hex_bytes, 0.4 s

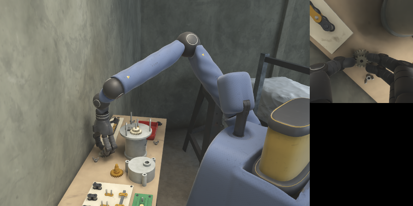R -221 675 1012, 0 100 0, 66 0 -75, 25, tips 0 -26 159, 15 21 161, -15 21 161. Base. Camera 695, 1 38 93, 100 -4 0

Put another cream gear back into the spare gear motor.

800800800800800800EF78008447EF8007D27F88008167F9800800800
